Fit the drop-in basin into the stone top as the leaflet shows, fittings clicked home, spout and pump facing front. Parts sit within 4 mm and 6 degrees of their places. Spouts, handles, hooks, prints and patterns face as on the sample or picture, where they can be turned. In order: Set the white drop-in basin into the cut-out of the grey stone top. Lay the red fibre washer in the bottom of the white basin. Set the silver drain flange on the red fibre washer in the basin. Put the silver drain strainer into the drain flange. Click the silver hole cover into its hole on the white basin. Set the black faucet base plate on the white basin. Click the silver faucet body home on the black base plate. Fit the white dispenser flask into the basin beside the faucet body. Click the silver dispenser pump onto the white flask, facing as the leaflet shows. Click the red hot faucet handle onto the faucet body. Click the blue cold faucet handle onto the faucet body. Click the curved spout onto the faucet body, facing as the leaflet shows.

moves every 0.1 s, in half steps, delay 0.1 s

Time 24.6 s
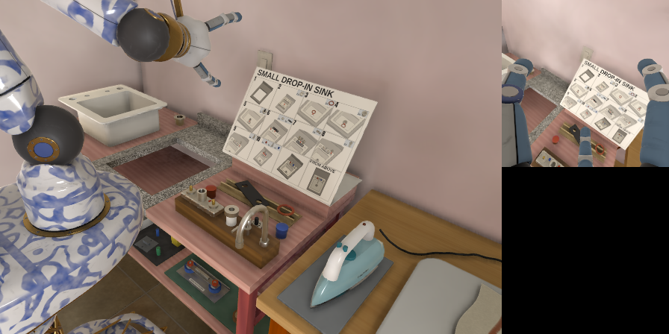C530 R477540443529521593592522467142t500418647i571541647m429541647e384495380

hold
R500502503499498499500
R499512516491492497500
R496530535479482493500
R492550557465468485500e554486502
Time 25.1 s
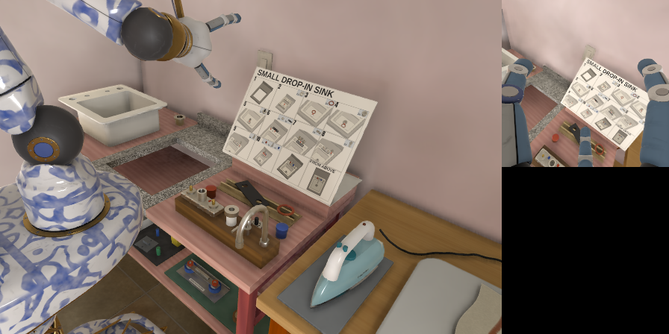C530 R477542446525525593593519470142t500418647i571541647m429541647e386495381

R484568577453452476500e575482506
R474584592446438467500e589482523
R464596608444424457500e598486546
R452602621446410447500e600494567
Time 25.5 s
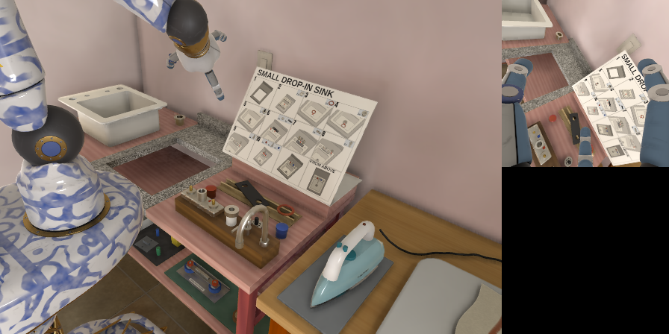C530 R472559463499555584600493506142t500418647i571541647m429541647e401491383

R437602632451398438500
R421600644461388431500
R402598654474384430500
R380592657487382434500e527534630
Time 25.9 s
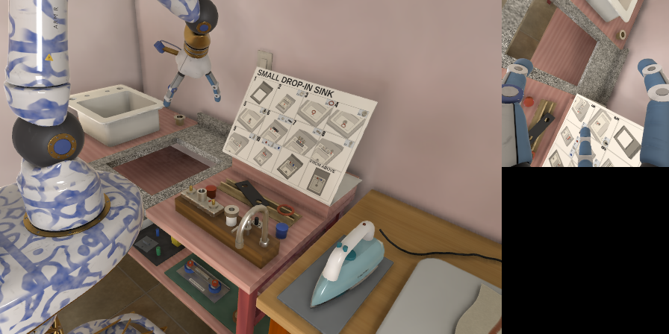C530 R456582492480585549554468578142t500418647i571541647m429541647e421491402

R357584651498384439500e498542630
R340574640507392448500e477546618
R336564619512402456500
R344554593514418466500
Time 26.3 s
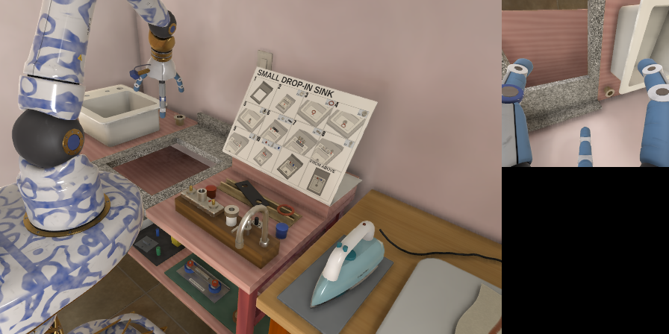C530 R425600522485593533465464587142t500418647i571541647m429541647e422500429

R365542566514436477500
R400528542511454486500
R444514520508476491500
R479504507506492497500
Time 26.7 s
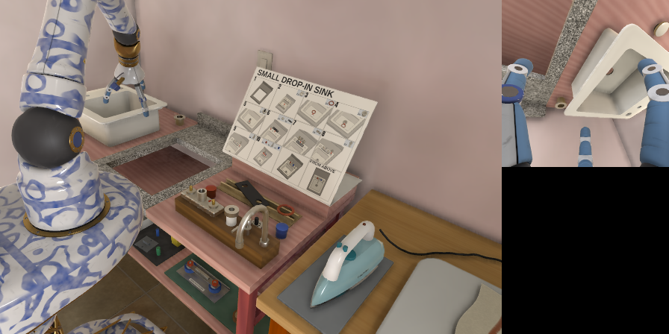C530 R401608535486593533428467562142t500418647i571541647m429541647e414509444

R497500500
hold
hold
hold
hold
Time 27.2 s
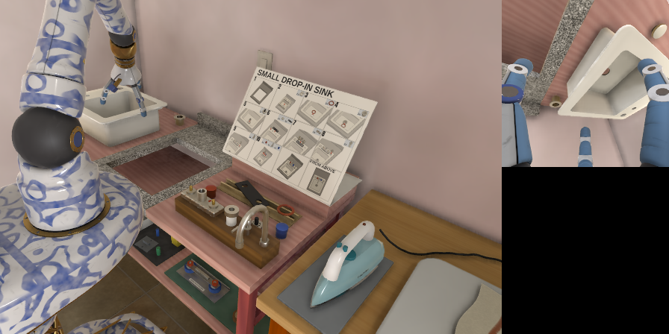C530 R398609535486593535426467558142t500418647i571541647m429541647e413509444

R503498500
hold
hold
R501500501499500501500
R503500520493498501500t500506500i495497500m505497500
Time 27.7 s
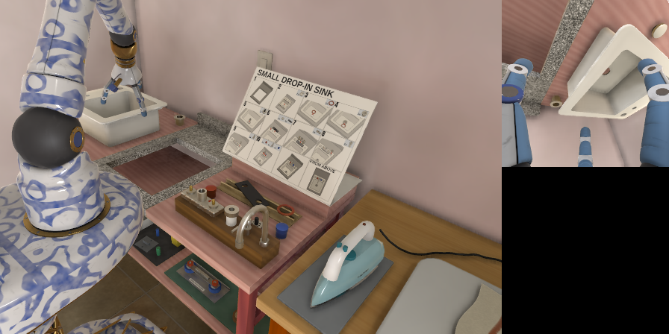C530 R399609535486593535426467558142t500418647i571541647m429541647e414509444

R505502544487498502500t500512500i490494500m510494500
R506506557479498502500t500511500i490494500m510494500
R505508558477498503500t500509499i491495499m509495499
R500516548480498503500t500506500i491495500m509495500
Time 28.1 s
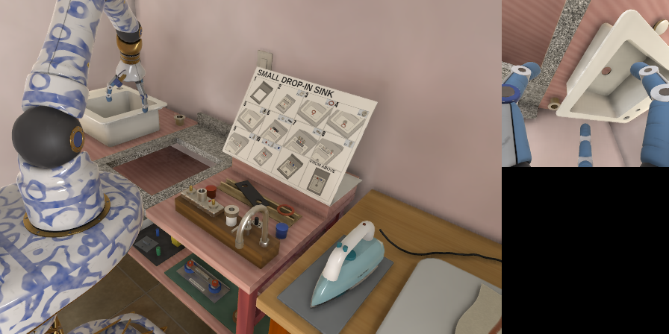C530 R399609541484595528425470560129t500427647i563536647m437536647e414517452

R499524535484498502500t500505500i490495500m510494500
R500518520t500506500i490494500m510494500
Rt500507500i490494500m510494500
R500498500t500508500i490494500m510494500
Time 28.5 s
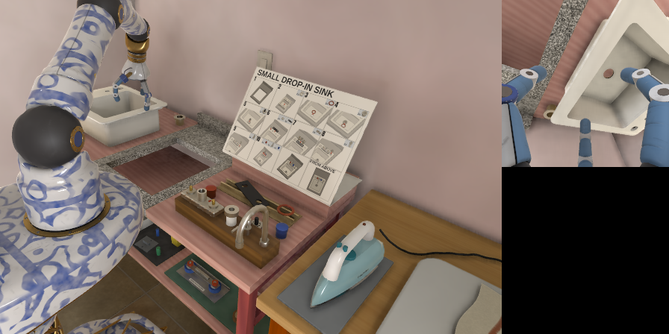C530 R399613550483598513425478562103t500437647i550529647m450529647e414531463

Rt500508500i496498500m504498500
Rt500508500i496498500m504498500
Rt500508500i496498500m504498500
Rt500508500
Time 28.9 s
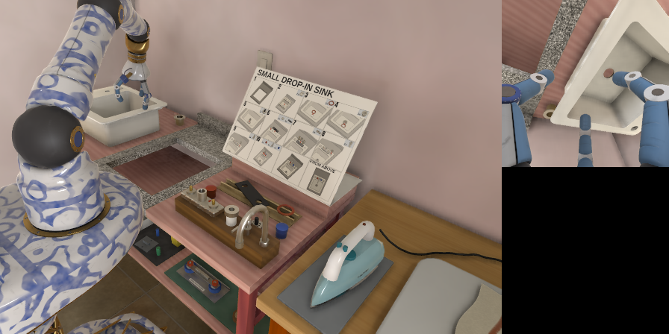C530 R399613550483597514425478562085t500446647i542525647m458524647e414530463

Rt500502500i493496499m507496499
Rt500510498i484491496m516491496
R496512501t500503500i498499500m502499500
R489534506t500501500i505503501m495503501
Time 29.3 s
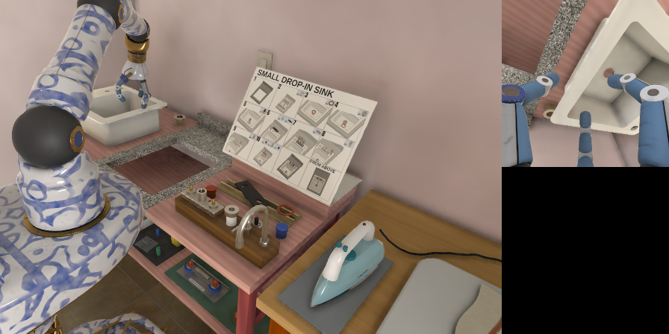C530 R399613550483597514425478562071t500453647i536521646m464521646e414530463

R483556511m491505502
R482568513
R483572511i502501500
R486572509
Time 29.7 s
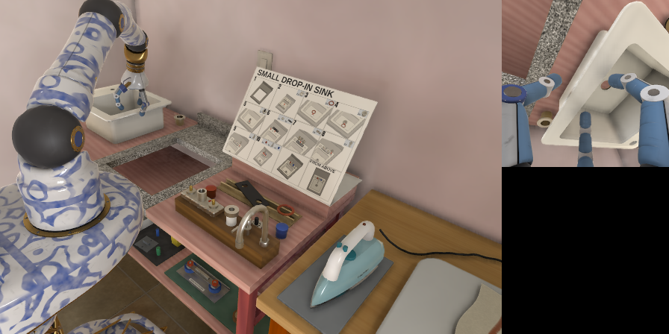C530 R396624552483598514425478562071t500456646i537522647m462522647e413537467

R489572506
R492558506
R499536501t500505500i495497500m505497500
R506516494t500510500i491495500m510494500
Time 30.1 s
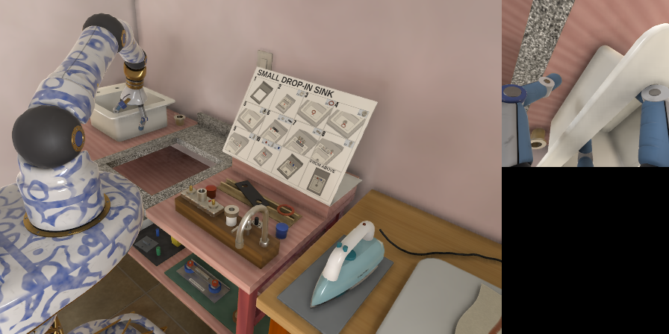C530 R394638554483598514425478562073t500456646i538522646m461522647e411546471

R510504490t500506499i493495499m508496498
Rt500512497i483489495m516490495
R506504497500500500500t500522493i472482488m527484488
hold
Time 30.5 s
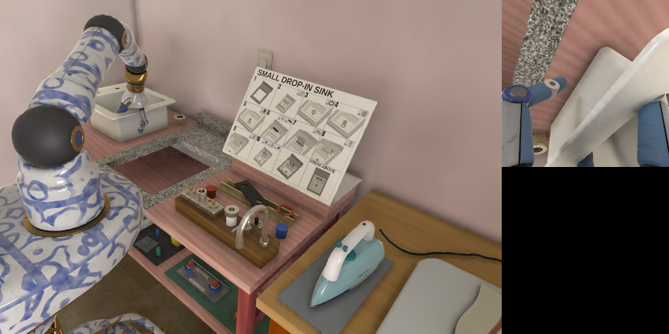C530 R394640553483597514425478562052t500466645i529518645m472517645e412545471

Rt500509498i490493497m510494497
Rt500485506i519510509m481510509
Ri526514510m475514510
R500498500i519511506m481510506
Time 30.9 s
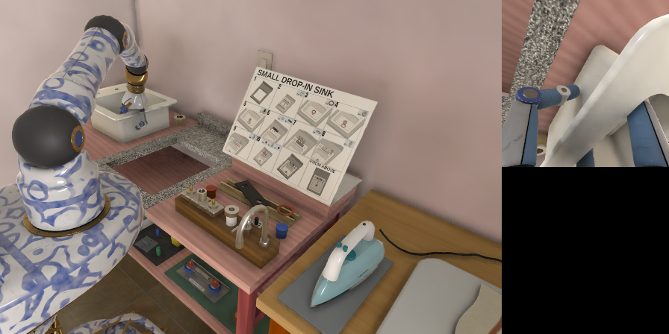C530 R395641553483598514425478562020t500479643i514508641m486509642e412546471

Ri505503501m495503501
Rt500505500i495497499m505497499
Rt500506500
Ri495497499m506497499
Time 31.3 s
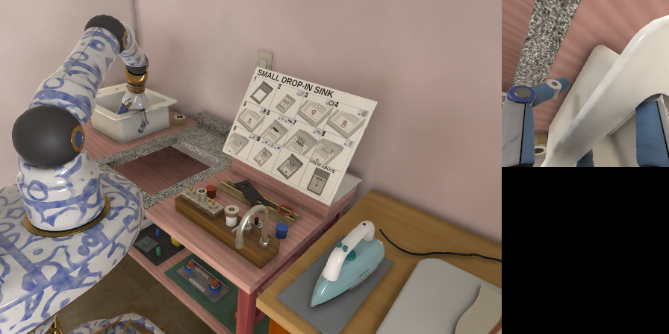C530 R395640553483597514425478562052t500468647i530518647m470517647e412545470

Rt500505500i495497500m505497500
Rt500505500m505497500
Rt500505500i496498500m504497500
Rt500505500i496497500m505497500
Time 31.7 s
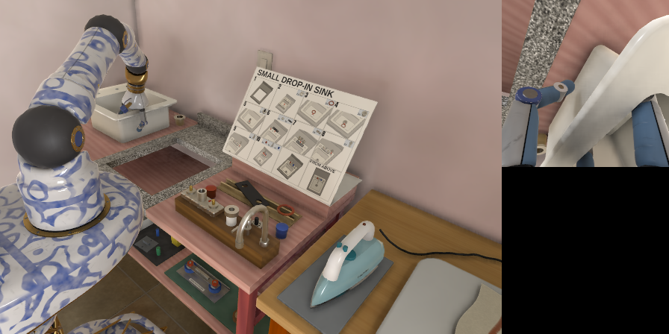C530 R395640553483597514425478562037t500476647i524514647m476514647e412545470

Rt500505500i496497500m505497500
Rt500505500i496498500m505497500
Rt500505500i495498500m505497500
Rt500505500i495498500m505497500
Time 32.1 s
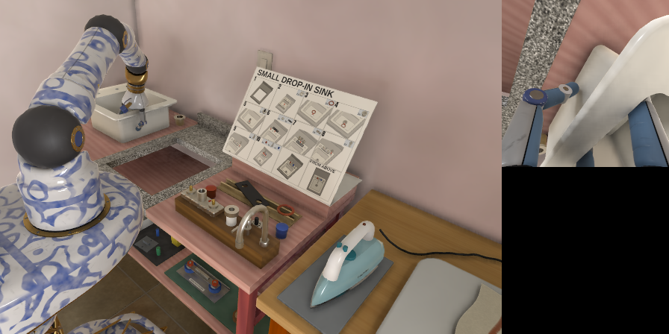C530 R395640553483597514425478562025t500482647i520511647m482510647e412545470

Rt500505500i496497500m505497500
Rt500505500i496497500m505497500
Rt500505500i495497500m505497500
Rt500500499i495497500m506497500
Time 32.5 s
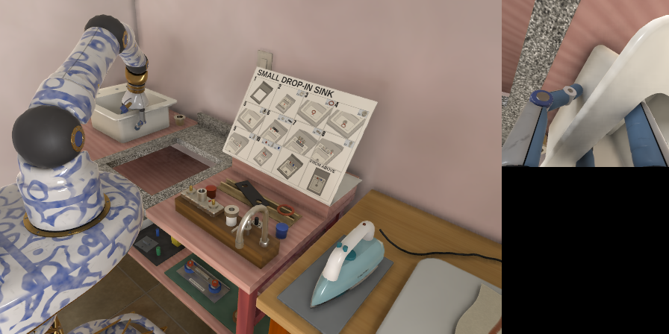C530 R395640553483597514425478562013t500488647i515508647m487507647e412545470

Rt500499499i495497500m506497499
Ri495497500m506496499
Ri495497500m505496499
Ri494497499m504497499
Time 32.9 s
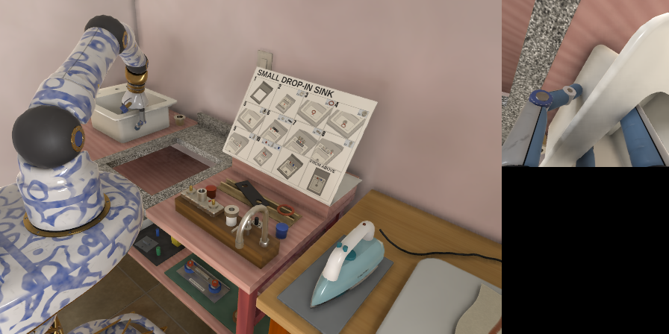C530 R395640553483598514425478562006t500487647i509505647m493505647e412546471

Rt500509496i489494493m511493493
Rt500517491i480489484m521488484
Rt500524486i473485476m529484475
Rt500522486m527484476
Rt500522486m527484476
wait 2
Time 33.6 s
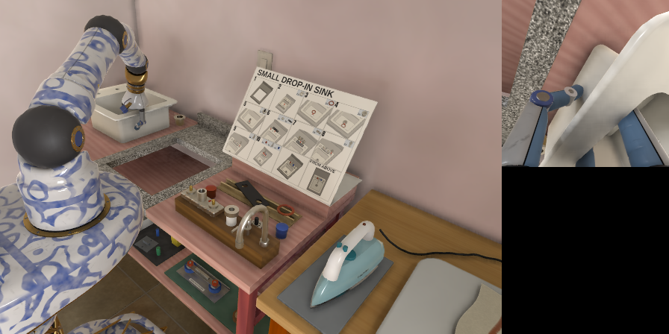C530 R395641553483598514425478562000t500489646i505503646m495503646e412546471

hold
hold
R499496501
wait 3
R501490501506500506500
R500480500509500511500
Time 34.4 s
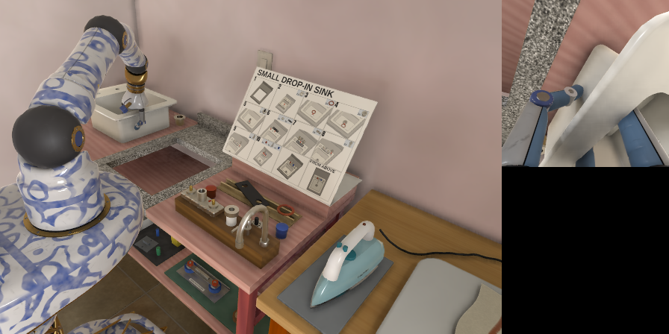C530 R395641553483598514425478562000t500489646i505503646m495503646e412546471

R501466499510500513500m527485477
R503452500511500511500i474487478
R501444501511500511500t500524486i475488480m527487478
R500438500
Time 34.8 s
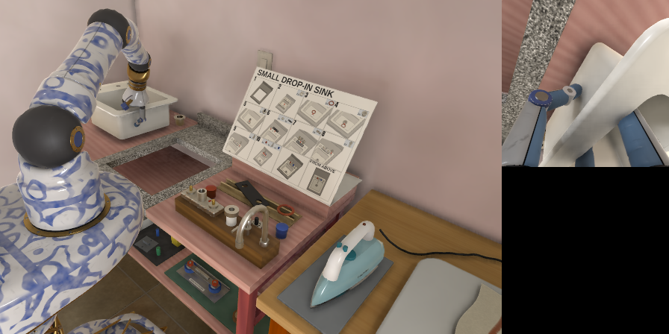C530 R395635553477596517426471561000t500487646i505501645m495501646e415541468

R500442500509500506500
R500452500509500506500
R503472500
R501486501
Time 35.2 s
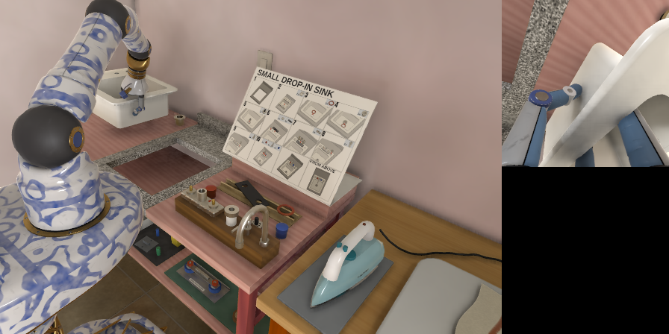C530 R395625553475595519427469561000t500487646i505502645m495501646e417535466

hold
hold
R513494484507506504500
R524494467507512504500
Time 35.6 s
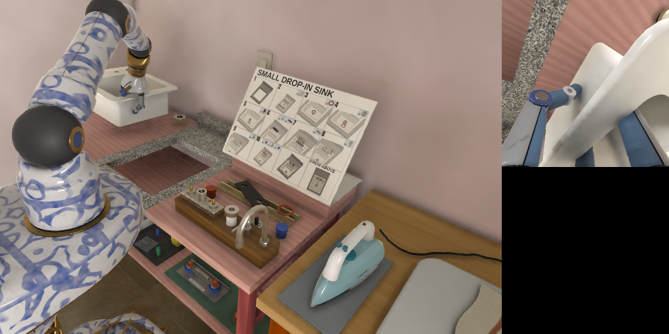C530 R395624553475595519427469561000t500487646i505502645m495501646e417535465

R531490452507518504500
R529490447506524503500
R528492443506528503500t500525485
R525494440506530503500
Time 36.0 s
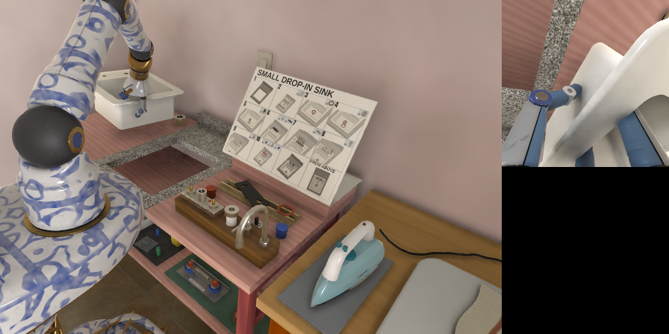C530 R400624544477595522436469570000t500487646i505501645m495501646e419525459

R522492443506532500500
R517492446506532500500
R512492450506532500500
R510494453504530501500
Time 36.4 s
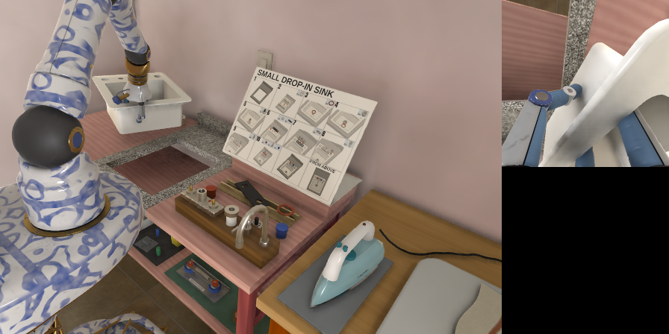C530 R405624534483595526451469582000t500487646i505502645m495501646e417515451

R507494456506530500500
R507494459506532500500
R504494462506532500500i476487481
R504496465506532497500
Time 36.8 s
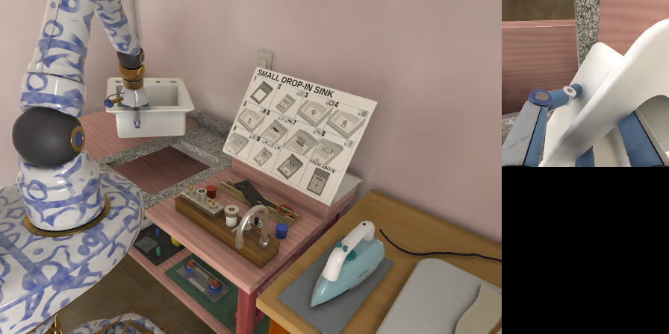C530 R407624523490596528474470592000t500487646i505502645m495501646e413509445

R504494467506532497500
R503494469506532497500
R504496470506532497500
R503500472506530497500
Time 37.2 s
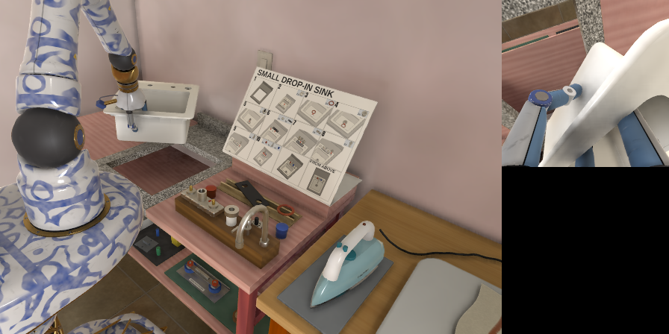C530 R408624516496596528494472596000t500487646i505501645m495501646e406506441

R503500475506530494500
R504498476506532494500e449496483
R505500477506532494500t500526484m526487479
R508502480506532494500
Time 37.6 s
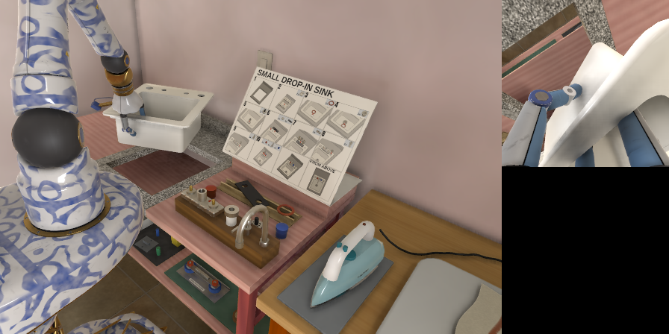C530 R409625511503596527516473595000t500487646i505501645m495501646e399505438

R511504480506532494500
R514506480503532494500
R518508481503532494500
R521510481504530493500
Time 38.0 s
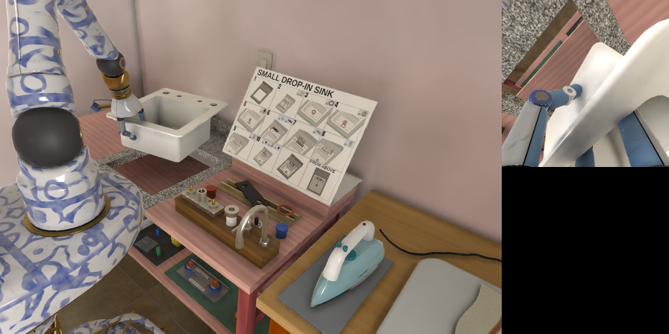C530 R411627506510597524541474587000t500487646i505501645m495501646e393506438

R524512481507526490500
R525512480506522491500
R525510483504518493500
R524508484504514490500
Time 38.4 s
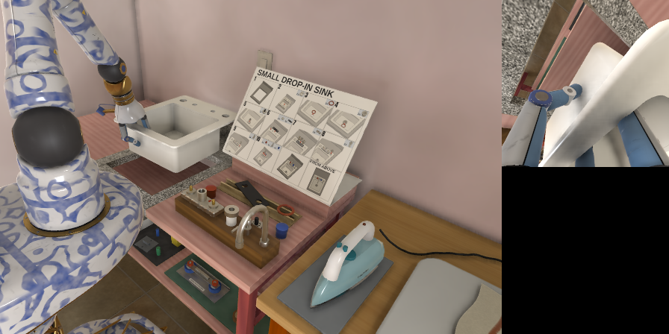C530 R415630502515596521556474579000t500487646i505501645m495501646e390508439

R513504490
hold
R501496499506502491500
hold
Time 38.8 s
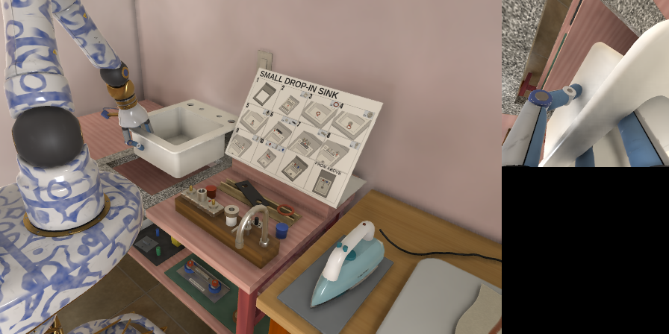C530 R419632500518596520562473574000t500487646i505501645m495501646e389509440

hold
R501496499503500491500
hold
R494496503
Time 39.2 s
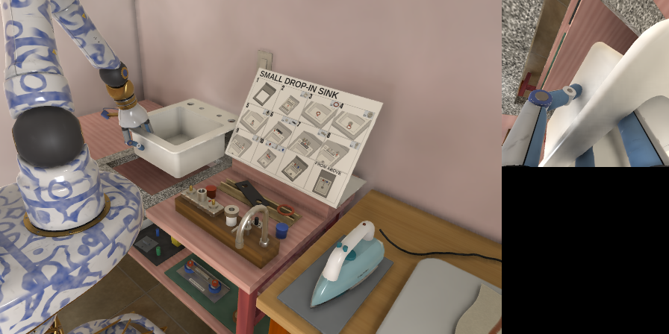C530 R419632500519596521562472573000t500487646i505501645m495501646e388509440

R483498514503502491500t500524486i474487478m527486477
R473506521
R466518523504502490500
R475534517504502490500
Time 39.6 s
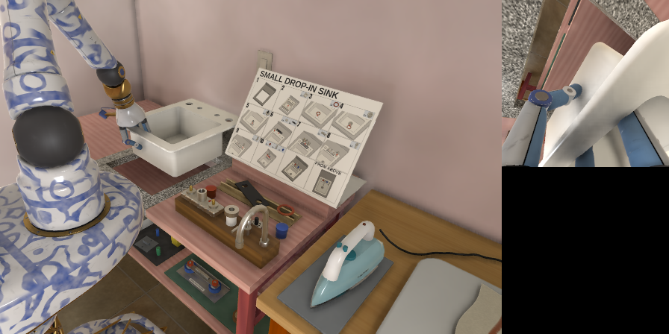C530 R416634503520596520562472573000t500487646i505501645m495501646e385511441

R487550507
R499560499503500491500
R504564496503500491500
R503562497504500490500
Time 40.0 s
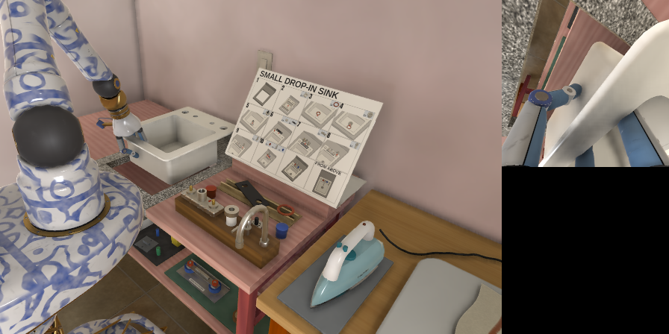C530 R412645505522596519562471573000t500486647i505501645m495501646e380519448

R501558499506500489500
R503548500506500489500
R504538499506500489500
R501530499
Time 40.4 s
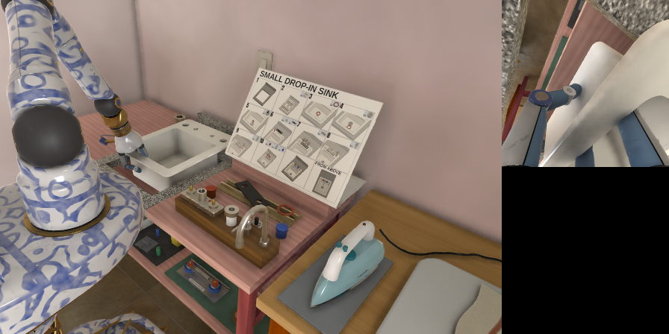C530 R413658505525595520561469573000t500486647i505501645m495501646e379529455

R496522501
R494516503
R494510503
R496506501506500494500
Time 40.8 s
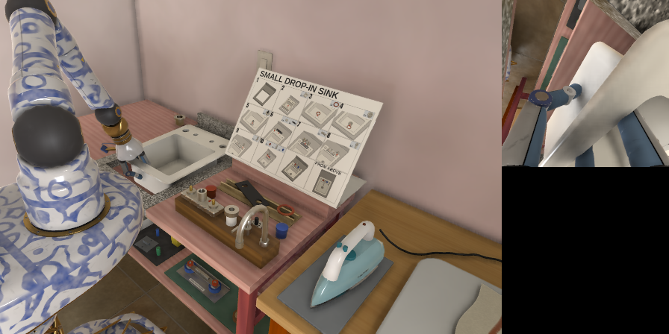C530 R412665506526594520561468572000t500486647i505501645m495501646e377534458

R499506499508500497500
R500504497507498501500
R500500497503498503500
R501498499500500503500
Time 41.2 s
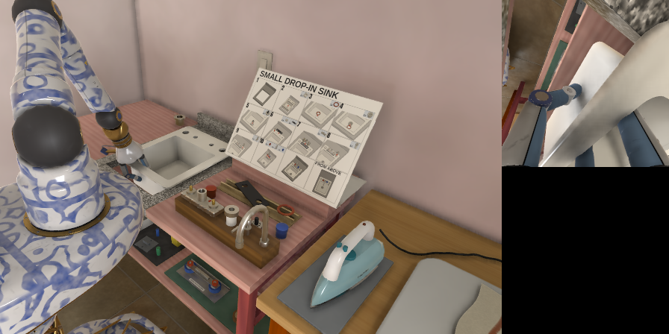C530 R412667506523595523562468572000t500486647i505501645m495501646e381535460

R500496497499500501500
R500496497500500500500
hold
R499498499501500499500
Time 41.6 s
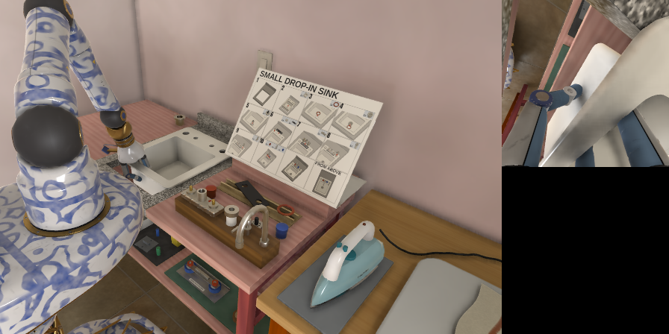C530 R412667506519596521563472572000t500487646i505502645m495502646e386533461

hold
hold
R500504500497500506500t500521488i477488481m524487480
R500506500t500513494i488494491m513493490
Rt500498499i505504499m495504499
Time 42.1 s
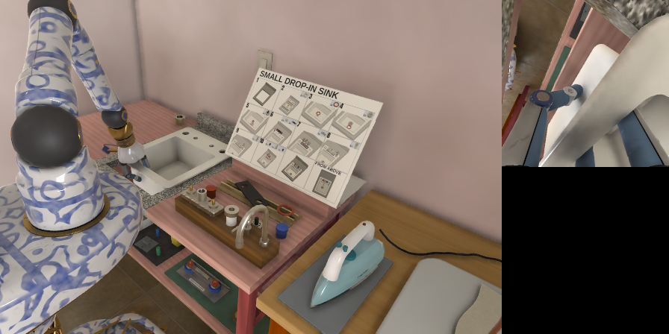C530 R412667506518596520563474573000t500488646i505502645m495502646e388533461

R501504499t500490500i514509501m486509500
Rt500488501m487507501
Rt500491501i510505502
Rt500498500
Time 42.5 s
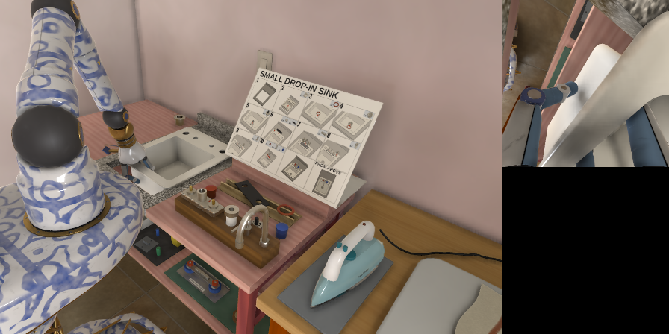C530 R412668506517597520563474573024t500478647i517510646m484510646e389534462

R500500500t500499500i503502500m496502500
R503500500t500494500i507504500m492504500
R507500501t500488500i511507500m488507500
R510500499t500484500i514508500m486509500
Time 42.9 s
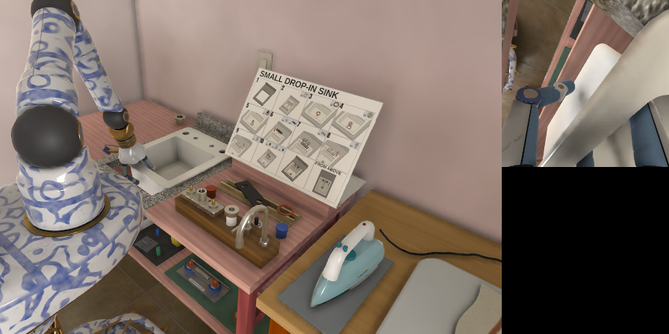C530 R412668506517597520563474573037t500473647i523513646m477513646e389534462

R513498496t500487500i512507500m488507500
R517498491t500492500
R523500486i504502500
R525500483
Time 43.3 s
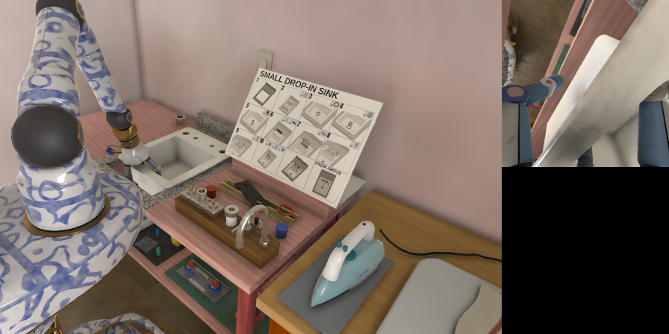C530 R415668505517597520563474573067t500458647i535521647m464521646e391533462

R527498484
R524498484
R521500487
R517500489
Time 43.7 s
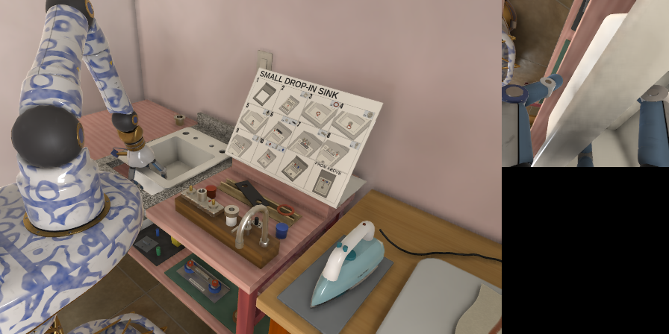C530 R420668502517597520563474573068t500458647i536521647m463521646e397532463

R511500491t500498500i502501500m498501500
hold
hold
hold
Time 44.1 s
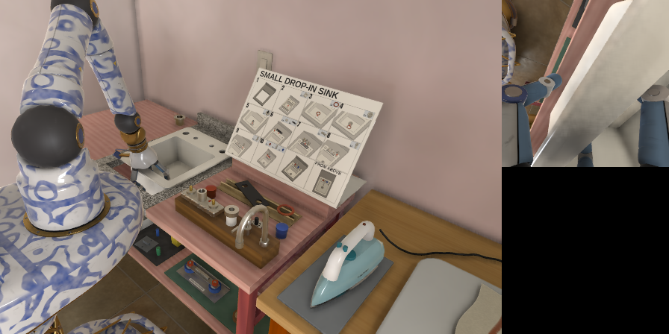C530 R423668500517597520563474573071t500456647i537522647m462522646e400531463

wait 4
R501500499
hold
hold
hold
R497482497
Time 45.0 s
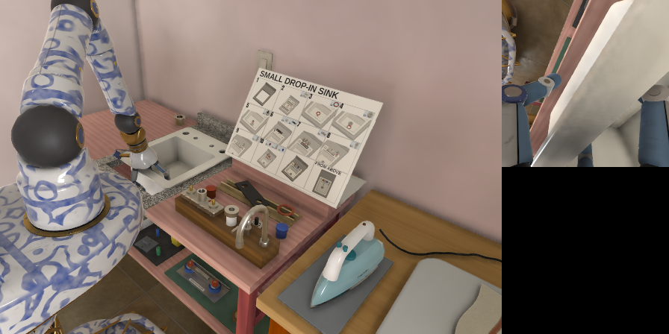C530 R423668500517597520563474573072t500456647i538522647m462522646e400531463

R496464496
R496450493496500504500
R496448493487500510500
R496452493482500516500
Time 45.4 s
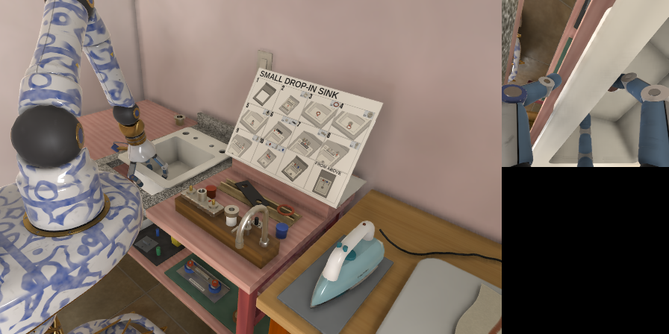C530 R422660498515597517564477574072t500456647i538522647m462522646e399526459

R494460494479500519500e528478486
R494476494478500520500e528492497
R493490493476500519500e533506507
R494496492476498519500e534512511
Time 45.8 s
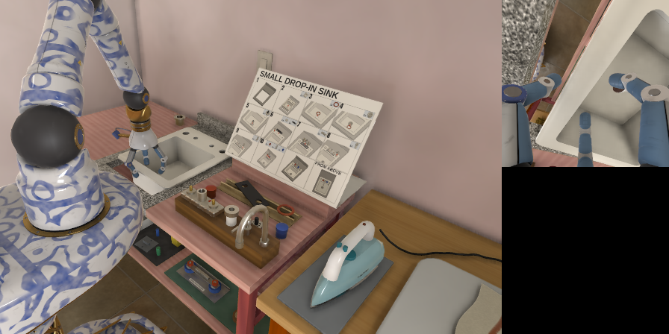C530 R420654497503600504565495575072t500456647i538522647m462522646e405520456

R493496490479498519500
R484498482485500516500
R476500473487500510500
R469500463
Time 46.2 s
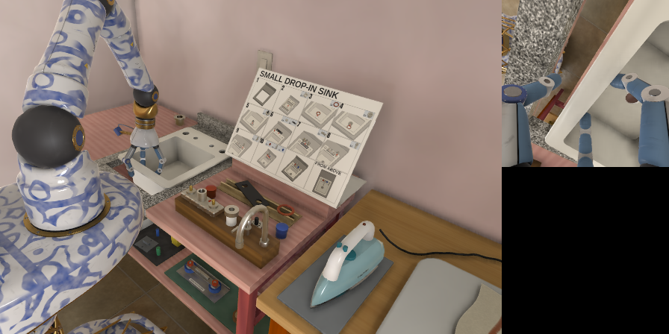C530 R418653493490599489564515575074t500456647i538525647m462524646e411523458

R464502456497500503500
R467502459i501496500
R473502468i501495500m500496500
R479502476i501494500
